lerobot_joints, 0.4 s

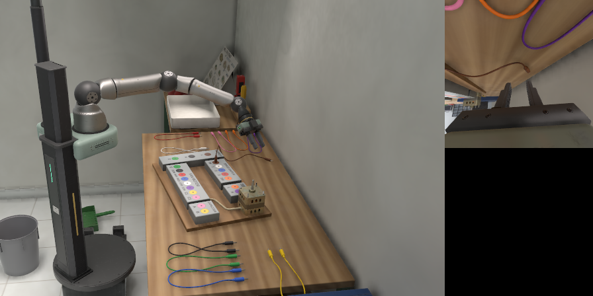R joints 16 86 -71 56 32 42 -120, 508 -619 926, -21 -73 -65, 96 -27 -1, 32. Torso joints 579. Base. Camera -1088 -1636 1805, 72 55 -43, 63 -78 5
{"j1.pos": 16.0, "j2.pos": 85.8, "j3.pos": -70.6, "j4.pos": 55.7, "j5.pos": 32.1, "j6.pos": 41.7, "j7.pos": -119.9, "grip.pos": 29, "t1.pos": 579.3, "forward.pos": 0.0, "left.pos": 0.0, "turn_left.pos": 0.0}

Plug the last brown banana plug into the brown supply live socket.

{"j1.pos": 22.4, "j2.pos": 89.3, "j3.pos": -68.6, "j4.pos": 46.1, "j5.pos": 31.4, "j6.pos": 38.8, "j7.pos": -120.9, "grip.pos": 29, "t1.pos": 579.3, "forward.pos": -0.1, "left.pos": -0.2, "turn_left.pos": 0.0}
